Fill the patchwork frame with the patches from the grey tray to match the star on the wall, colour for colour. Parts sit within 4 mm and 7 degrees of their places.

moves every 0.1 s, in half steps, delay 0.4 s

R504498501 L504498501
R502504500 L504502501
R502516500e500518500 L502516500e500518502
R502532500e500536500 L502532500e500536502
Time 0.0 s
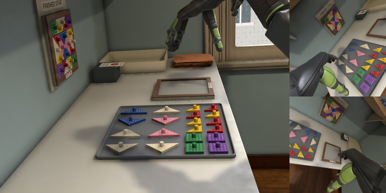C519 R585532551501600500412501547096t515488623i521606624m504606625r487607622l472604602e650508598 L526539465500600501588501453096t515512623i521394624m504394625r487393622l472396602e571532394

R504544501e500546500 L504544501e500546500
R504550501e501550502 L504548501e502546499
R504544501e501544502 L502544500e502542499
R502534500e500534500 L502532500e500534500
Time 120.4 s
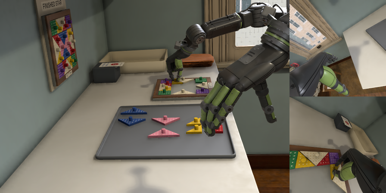C519 R522604612501600500425501567004t516532625i516559625m507544566r490542558l478541553e613543616 L535558392499600500599501512096t515512623i521394624m504394625r487393622l472396602e612552359

Rm500500502l501499503
R500498498t499500500m499500502r500500502
R500488498i499500500m499500502l500500502
R500478498500498500500i500499500
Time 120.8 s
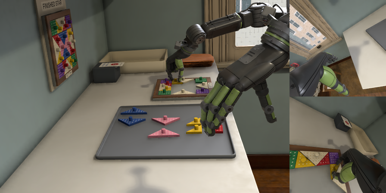C519 R522604612501600500425501567015t516526625i515568625m507543570r490542562l478540556e613543616 L535558392499600500599501512096t515512623i521394624m504394625r487393622l472396602e612552359

R504468493500496500500t500501500i500497500
R508464483500490500500i500496500m500500501
R513474464500480500500t500501500
R520484441500468502500
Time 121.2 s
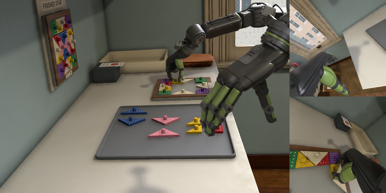C519 R522602611501600500425501567017t515525625i514571625m506544573r490540566l479539559e613542616 L535558392499600500599501512096t515512623i521394624m504394625r487393622l472396602e612552359

R529488414500452500500
R536488395500440500500i500499500
R538488388500438500500
R538490386500436500500
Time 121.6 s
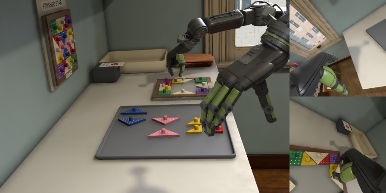C519 R523597606501600500418501557014t515526625i515568625m506543574r490541566l478539560e616541617 L535558392499600500599501512096t515512623i521394624m504394625r487393622l472396602e612552359

R538496388498436500500
R538498388498436500500
R538500388498436500500
R538504388498436500500
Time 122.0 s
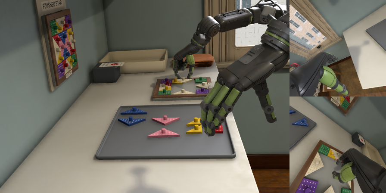C519 R530595586501600501403501523014t515526625i515567625m506543574r490541566l478539560e620540618 L535558392499600500599501512096t515512623i521394624m504394625r487393622l472396602e612552359

R538508386498436500500
R537508390500440500500
R530512409500448500500
R523518431498460500500e456508487
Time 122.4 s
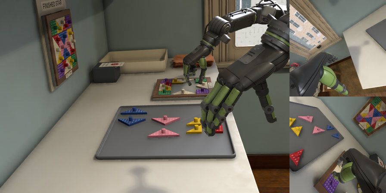C519 R539595558501600501405501468014t515526625i515567625m506543574r490541566l479539560e617541617 L535558392499600500599501512096t515512623i521394624m504394625r487393622l472396602e612552359

R515526454498474500500
R509524473500486500500
R507518489
R502504499498498500500
